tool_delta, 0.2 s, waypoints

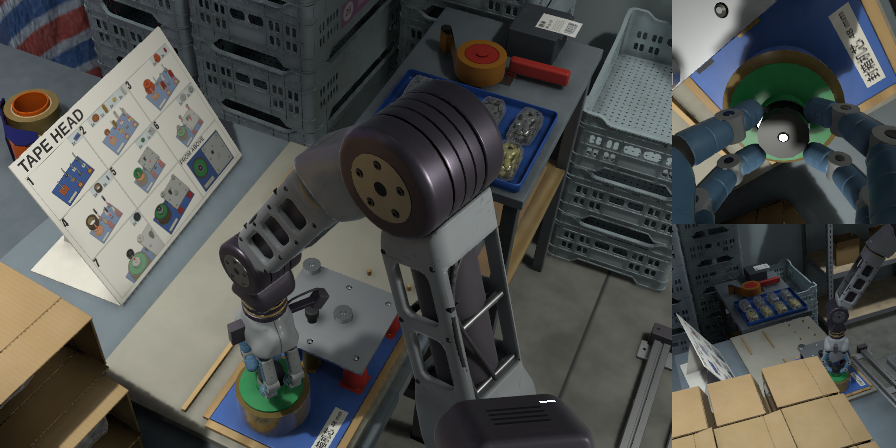R -98 1048 718, -1 100 1, 47 1 -88, 28, tips 18 -22 146, 18 22 147, -18 22 147, -18 -22 146. Base. Camera 1169, 0 72 69, 100 0 0

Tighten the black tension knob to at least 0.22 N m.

R500500500500500502490t500505500i500494500m500495500r500505500 B500500500
